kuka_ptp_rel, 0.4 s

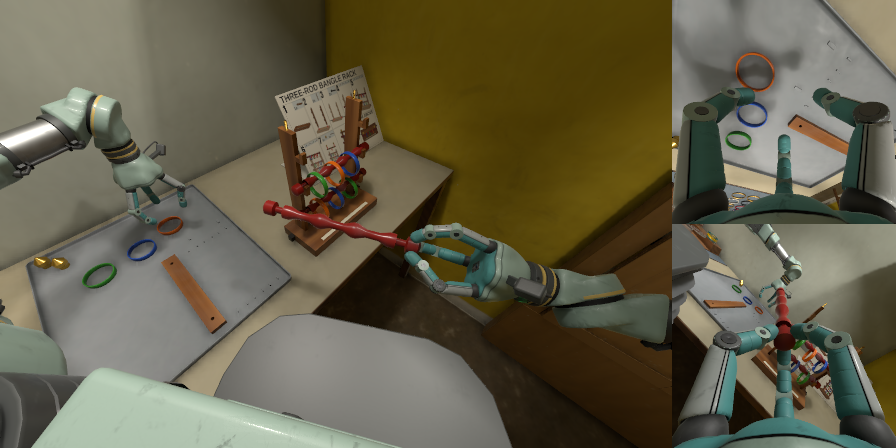R joints 80 67 -105 137 35 23 97, 345 -58 249, 13 99 7, 96 -14 26, 19, tips 0 -16 146, 15 9 146, -17 10 146. L joints 98 74 -99 82 -122 108 -84, 449 552 113, -1 -1 -100, 54 -84 0, 74, tips 0 45 147, 39 -22 147, -39 -22 146. Torso joints 299. Base. Head 12 48. Camera 101 18 553, 65 14 -75, 21 -98 0

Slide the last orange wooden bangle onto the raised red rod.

R: PTP_REL {A1 -0.02, A2 0.06, A3 0.01, A4 0.08, A5 0.01, A6 -0.03, A7 -0.04}
R: GRIP(4.0)
L: PTP_REL {A1 -6.98, A2 -3.00, A3 0.36, A4 -12.37, A5 4.92, A6 -8.14, A7 -6.42}
L: GRIP(74.6)
